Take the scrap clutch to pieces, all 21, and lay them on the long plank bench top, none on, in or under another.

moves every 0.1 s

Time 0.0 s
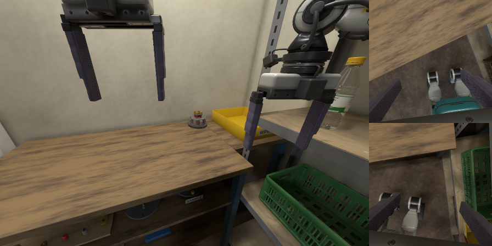C523 R555545318500600500600500501128e601492260 L468514317500600500600500501128e432475257 E499523

hold
B500500503
B500500510
B500500520
L499500500 B500500530
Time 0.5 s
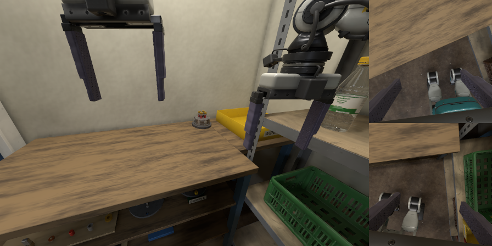C523 R555545318500600500600500501128e602492259 L468514317500600500600500501128e432475258 E499523

R499500500 B500500539
B500500548
R499500501 B500500556
L499500500 B500500563
B500500568
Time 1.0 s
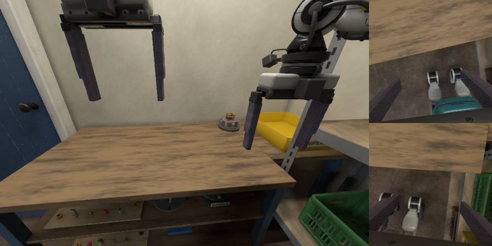C523 R555545318500600500600500501128e602492258 L467514317500600500600500501128e433475259 E499523

B500500573
B500500576
R499500500 B500500579
B500500580
B500500579
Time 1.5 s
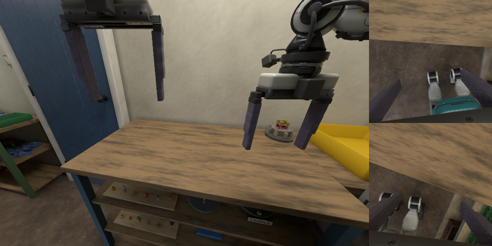C523 R555545318500600500600500501128e602492258 L467514317500600500600500501128e433475259 E499523

B500500577
L500500499 B500500574
B500500570
B500500565
B500500558
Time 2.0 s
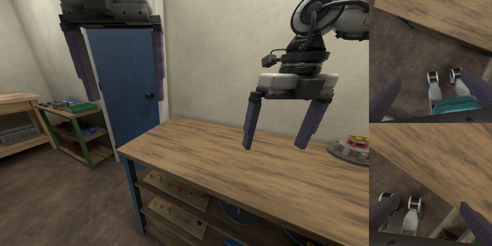C523 R555545318500600500600500501128e602492259 L467514317500600500600500501128e432475258 E499523

R501500500 B500500551
B500500542
R501500499 L501500500 B500500533
B500500524
B500500514
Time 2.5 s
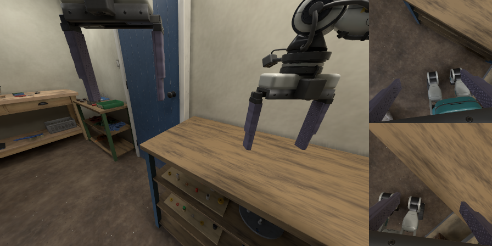C523 R555545318500600500600500501128e602492260 L467514317500600500600500501128e431475257 E499523

R501500500 L501500501 B502500505
B510500500
B523500499
B537500500
B548500500
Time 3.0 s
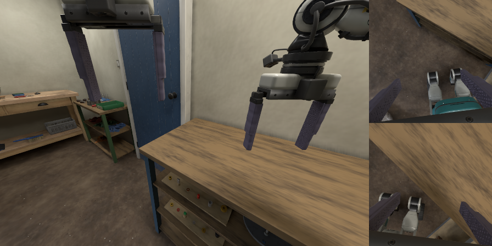C523 R555545318500600500600500501128e602492258 L468514317500600500600500501128e432475255 E499523

B556500500
B559500500
B558500500
B553500500
B544500500
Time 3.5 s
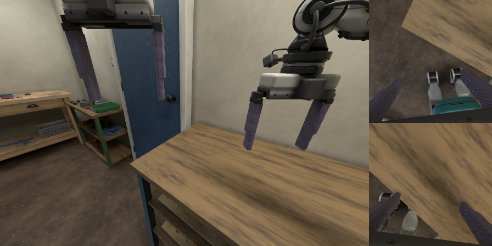C523 R555545318500600500600500501128e601492258 L468514317500600500600500501128e432475255 E499523

B533500500
B519500500
B506500497
B502500484
B505500466
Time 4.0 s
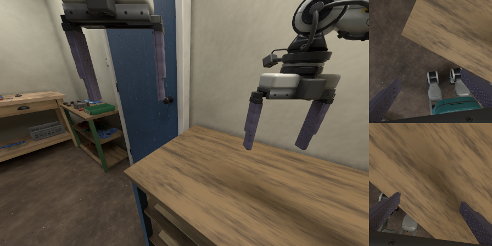C523 R555545318500600500600500501128e601492262 L468514317500600500600500501128e431475257 E499523

R502501501 B510500451
R502501501 L502501502 B512499445
B512499448
B509500460
L499500499 B505500479
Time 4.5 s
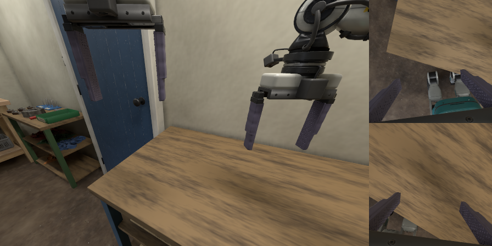C523 R555545318500600500600500501128e601492261 L468514317500600500600500501128e431475257 E499523

L498500499 B501500494
R498500500 L498499499 B500500500
R499500500 B500500498
B501500496
B501500494
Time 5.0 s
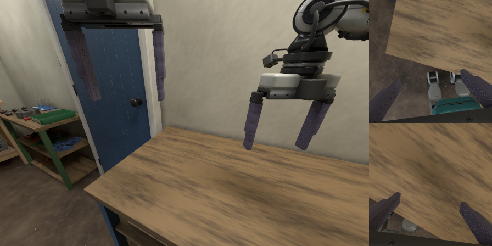C523 R555545318500600500600500501128e601492261 L468514317500600500600500501128e431475257 E499523

B502500492
B502500491
B502500490
B502500488
B503500487
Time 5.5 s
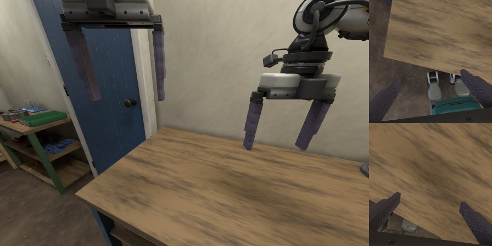C523 R555545318500600500600500501128e601492261 L467514317500600500600500501128e431475257 E499523

B503500487
B503500486
B503500485
B503500484
B504500483
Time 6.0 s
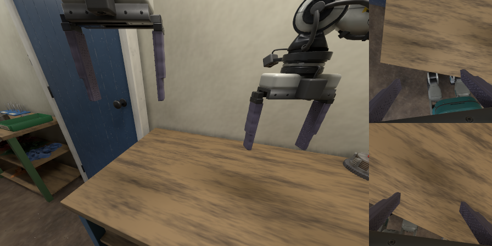C523 R555545318500600500600500501128e601492261 L467514317500600500600500501128e431475257 E499523

B504500483
B503500483
B503500482
B504500482
B504500483
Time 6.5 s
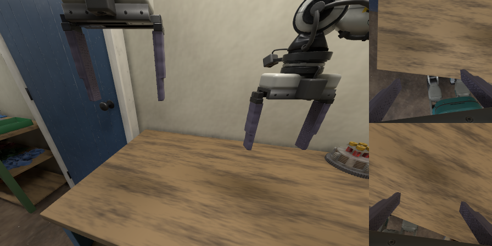C523 R555545318500600500600500501128e601492261 L468514317500600500600500501128e431475257 E499523

B504500483
L500500500 B503500483
B503500484
B503500485
B503500485
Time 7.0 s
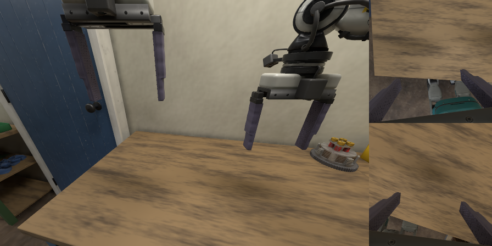C523 R555545318500600500600500501128e601492261 L468514317500600500600500501128e431475257 E499523

B503500486
B503500487
B503500488
B502500489
B502500490
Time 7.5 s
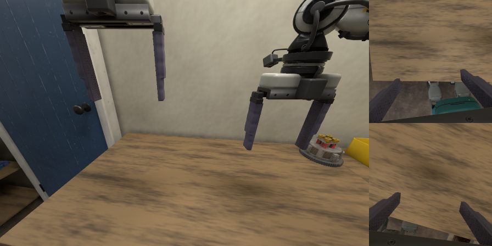C523 R555545318500600500600500501128e601492261 L468514317500600500600500501128e431475257 E499523

B502500492
B501500493
B501500494
B501500496
B501500498
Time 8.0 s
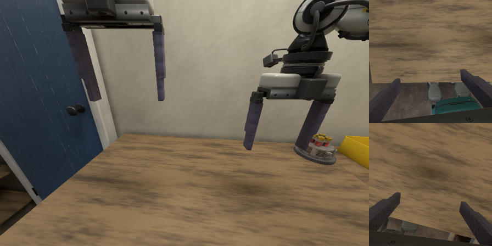C523 R555545318500600500600500501128e602492260 L468514317500600500600500501128e431475257 E499523

hold
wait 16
E500502
E501519
E502546
E502572
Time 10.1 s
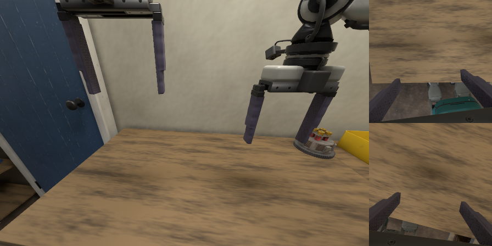C527 R555544318500600500600500501128e602491261 L468512317500600500600500501128e432473258 E499527

E503582
E502568
hold
hold
hold
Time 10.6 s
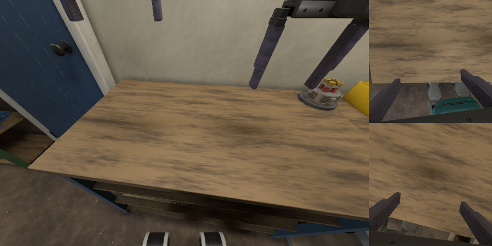C545 R556537321500600500600500500128e602484263 L469506320500600500600500500128e432467261 E500545

hold
hold
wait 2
R511504506503510500472 L492510502e485503502
R523508514505522499500 L482522504e469507506
R535512522508534500500e519514493 L473533506e457513509
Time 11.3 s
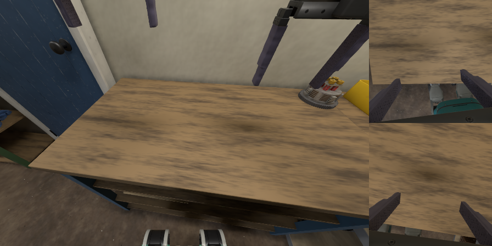C545 R561539323501600504599500484128e604485261 L465510321500600500600500500128e425468263 E500546

R544515527511543502500e527524494 L468539508e452519512
R548516529513546504500e530529493 L467541509e455522510
R549514529514547505500e525526492 L466541508e461520506
R549513529514547507500e523527491 L466542508e463523505
R548512528514546509500e520525491 L466542508e466524504
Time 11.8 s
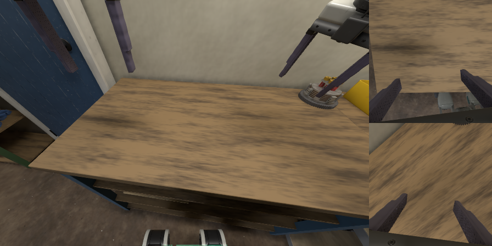C546 R587547339505597525552519417100e618499257 L447533326500600500600500500128e402480267 E500546

R547510527514544511500e516520489 L466542508
R546508526515542512500e515521490 L466540508e471527503
R546507526515542515500e514523491 L472534507
R547507527516542517500 L479526505
R549505527516542519500 L489513502
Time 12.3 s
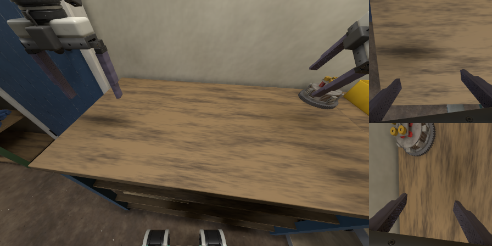C546 R613552353509589545469546416100e626511252 L431552330500600500600500500128e388492268 E500546

R548504525517541521500 L496504501
R548504525517540523500
R548502525518539525500
R547501524518538526500
R547500522518536527500e502507499
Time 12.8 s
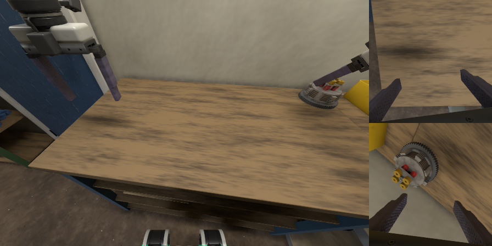C546 R639553367513576563408533480100e629518250 L430554330500600500600500500128e388492268 E500546

R547499522518531527500e501507502
R546498521518525523500e500506504
R539498517514515513500
R528497513509505504500
R514497508505500500500
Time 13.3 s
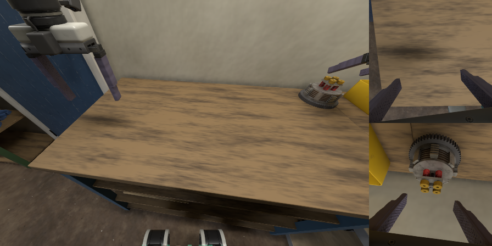C546 R661553376516562577402500521100e628521253 L430553330500600500600500500128e388492268 E500546

R504499503502500499500
hold
hold
R500513507500498500485
R500527514500497500500
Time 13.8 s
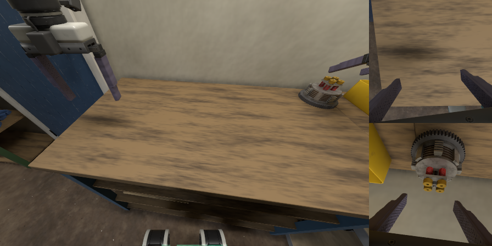C545 R663554378515561578402500519100e628522255 L430553330500600500600500500128e388492268 E500546

R500535517500497500500
R499534516500497499500
R500526512500498499500
R500517508
R500508503
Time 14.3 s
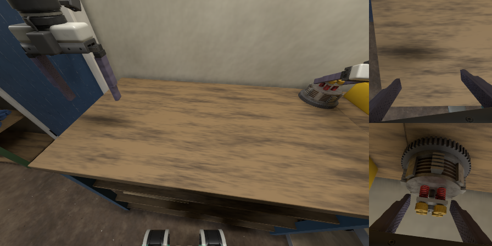C546 R663570385513561578401501515085e625527263 L430553330500600500600500500128e388492268 E500546

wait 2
R500500500500500500460
R500500500500500500460
R500500500500500500460
hold
R500500500500500500460
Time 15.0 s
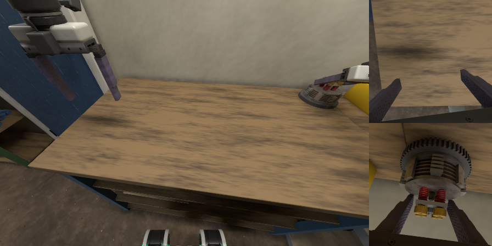C546 R663570385513561579401501515062e625527263 L430553330500600500600500500128e388492268 E500546

R500500500500500500460
R500500500500500500490
R500500500500501500490
R500500500500501500490
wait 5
R493500498500499500500
R484500495500498500500
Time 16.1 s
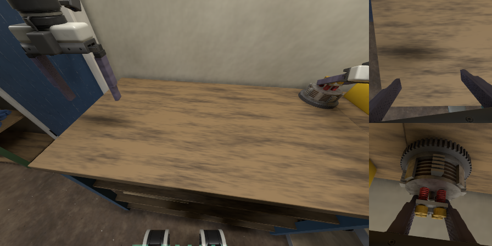C546 R662570385512560579401501514051e625527262 L430553330500600500600500500128e387492268 E500546

R472500491500495500500
R459500487500492501500
R451501485499491502500
R451500485500491501500
R447499485500489500500
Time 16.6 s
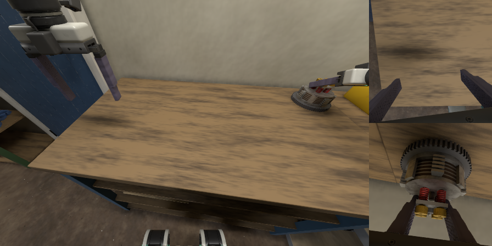C546 R647570379504560580400501504051e630527251 L430553330500600500600500500128e387492268 E500546

R444500484500489500500e506500480
R444499483500489500500
R445500483500489500500
R446500483500489500500
R445500482500489500500
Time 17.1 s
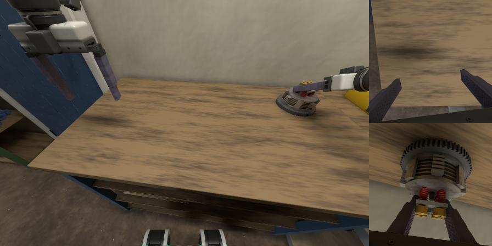C546 R622570371490561579401501487051e632529243 L430553330500600500600500500128e387492268 E500546

R444500482500489500500
R445500482500489500500
R445500482500489500500
R445500481500489500500
R444500480500489500500
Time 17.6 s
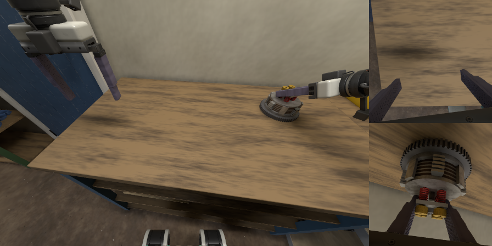C546 R597570363476561576405501469051e633531239 L430553330500600500600500500128e387492268 E500546

R445500480500489500500
R445500481500489500500
R445500480500489500500e498493505
R444500480500489500500
R444500479500489500500
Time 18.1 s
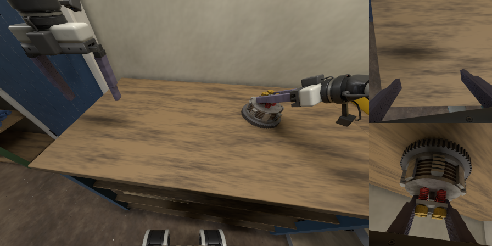C546 R572571354463561570412501453051e633530240 L430553330500600500600500500128e387492268 E500546

R446500479500490500500
R446500479500490500500
R446500479500489500500
R445500479500488500500
R446500479500489500500
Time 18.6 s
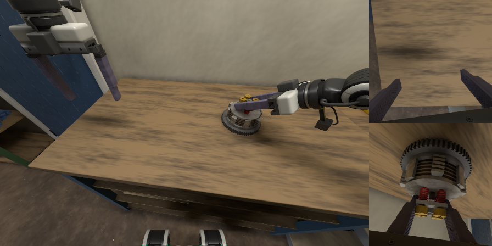C546 R548570345451561563421500439051e631527247 L430553330500600500600500500128e387492268 E500546

R446500478500489500500e491486522
R446500477500489500500e489485524
R446500477500489500500e487485526
R447500478500489500500e485486527
R449500478500489500500e482487528
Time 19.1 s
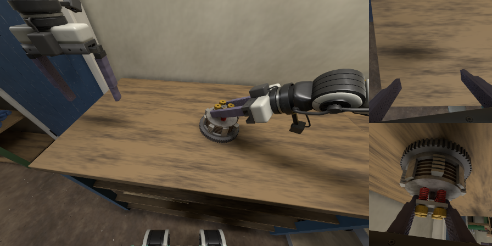C546 R524571336441561554433501426051e625520259 L430554330500600500600500500128e387492268 E500546

R454500479500490500500e482489526
R459500481499491500500e483491524
R467500484500493500500e486493519
R474500487500494500529
R482500490
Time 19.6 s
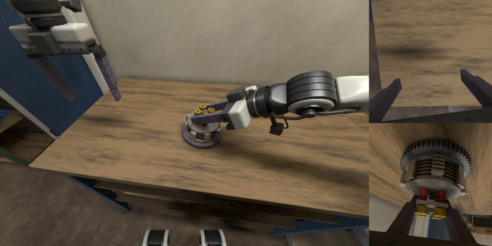C546 R507571330436561547442500419051e618516269 L430554330500600500600500500128e387492268 E500546

hold
hold
hold
hold
hold
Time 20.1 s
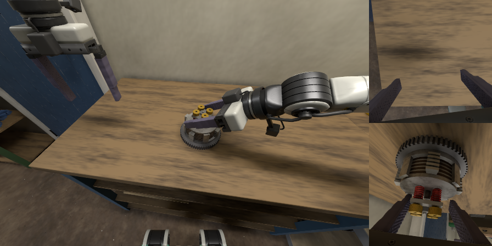C546 R505571328435561545443500418080e618516270 L430554330500600500600500500128e387492268 E500546

hold
R500498500 L500498500
R500492500e500492499 L500492500e500494500
R500485500e500484499 L500484500e500486500
R500478500e500480499 L500478500e501480500
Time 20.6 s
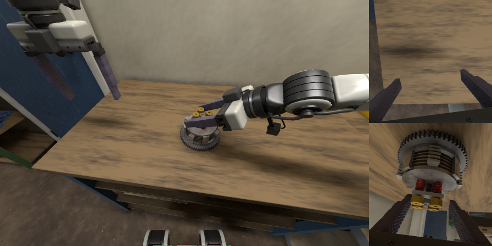C546 R505570328435561545443500418080e618516270 L430552330500600500600500500128e388493268 E500546

R500476500e500479499 L500476500e501479500
R500479500e500480500 L500479500e500480501
R500480500e500480500 L500480500e500480501
R500480500e500480500 L500481500e500480500
R501480500e500480500 L500481499e500480500
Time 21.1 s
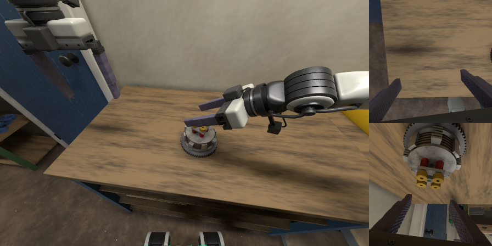C546 R505569328435561545443500418080e618516270 L430552330500600500600500500128e388493268 E500546

R500480500e500480500 L500480499e500480500
R500482500e500481500 L500481500e500481500
R500486500e500483501 L500486501e499482501
Re500489502 L500494500e499488501
R500499500
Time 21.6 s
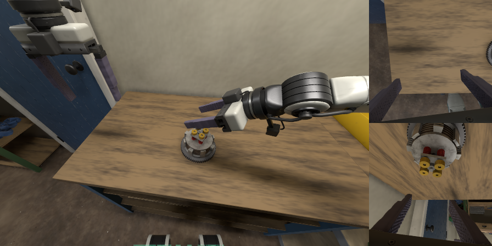C545 R505571328435561545443500418080e618516270 L430554330500600500600500500128e388492268 E500546

hold
hold
hold
R500501501492506502460
R501503502482513505460
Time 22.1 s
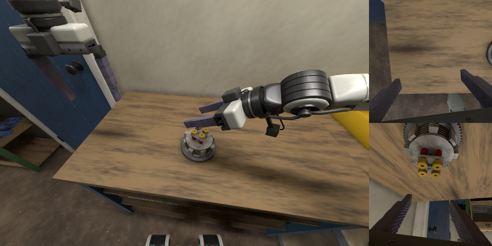C546 R505571328436563544438492422080e617515271 L430554330500600500600500500128e387492268 E500546

R501504502474521507460
R501506501468527508500e489491510
R501506502467530508465e486488511
R502506502467531507500e485488511
R502505502468533506500
